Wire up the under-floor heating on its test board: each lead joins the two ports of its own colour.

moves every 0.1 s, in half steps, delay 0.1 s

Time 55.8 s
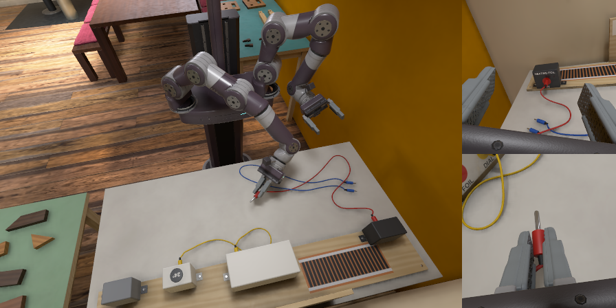C552 R516704354449560439423500564014e499626416 L587658404541508409415540465094e573586454

R492488410499438498500e442468476
R492490413499438498500e437478473
R488494418499440498500e437484470
R484498426500444500500e434492469
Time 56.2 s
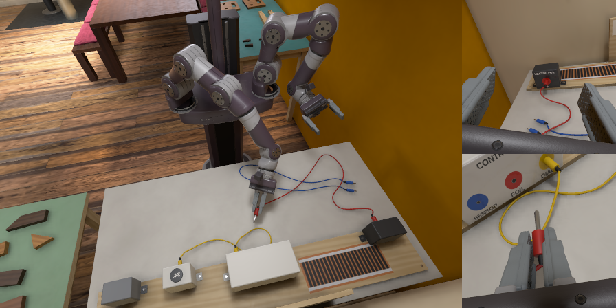C552 R514702333485560422402500519014e484618409 L587658404541508409415540465094e572586454

R481502439502452499500
R481506452500460497500
R483504468499472498500
R487502480497482500500
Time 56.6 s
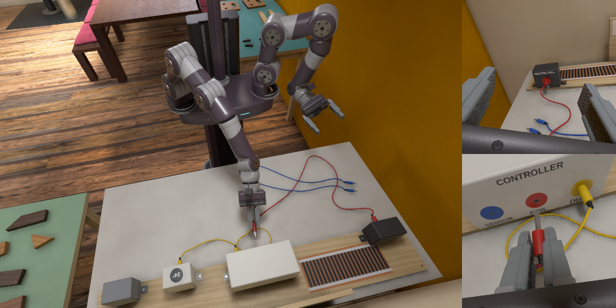C552 R511703322509561421401500489014e475619405 L587658404541508409415540465094e572586454

R493500490499490498500
hold
R497496500500500500500
hold
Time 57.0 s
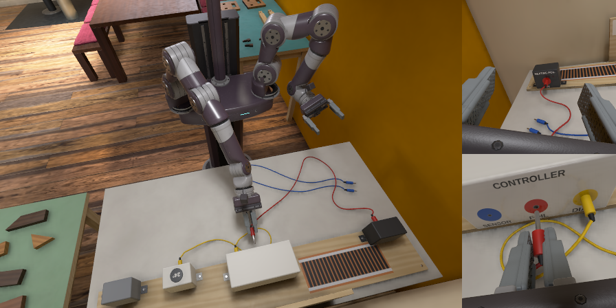C552 R509704319516560422402500480015e471621405 L587658404541508409415540465094e572586454

hold
R499508496
R502518489
R502524483499498498500
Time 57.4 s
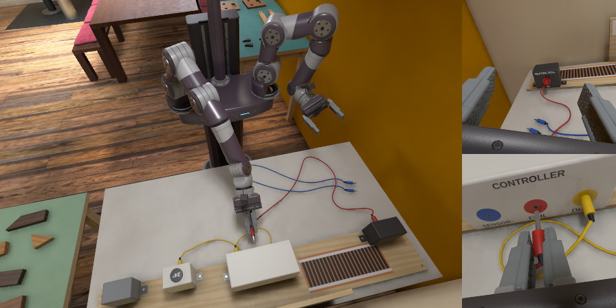C552 R509704318516560422402500481015e471621404 L587658404541508409415540465094e572586454

R503520480
R503510480
R502502483
R502496489
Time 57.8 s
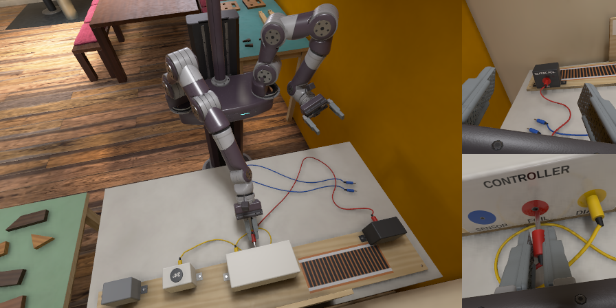C552 R510709314516560422402500480015e472627401 L587658404541508409415540465094e572586454

R500498493
R499498496
hold
hold
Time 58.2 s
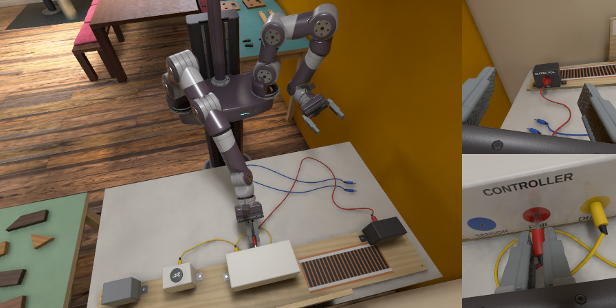C552 R511709312517560422402501480014e472627400 L587658404541508409415540465094e572586454

hold
hold
R500496490
R503496480498500501500
R502496476
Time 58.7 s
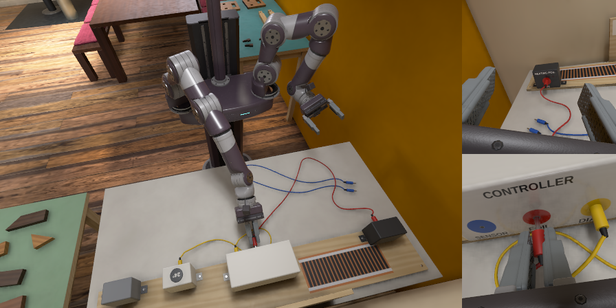C552 R511709311516560422402500480014e473627399 L587658404541508409415540465094e572586454

R503494475496500498500
R503494475
R504494469
R505494464
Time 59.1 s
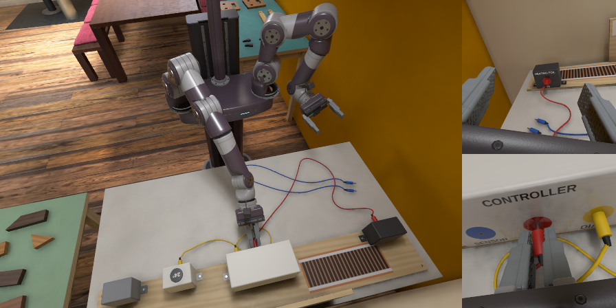C552 R511709309516560422402500479014e473629397 L586658405541507409415540465094e572586454

R505494464
R504494469493500498500
R504492472
hold
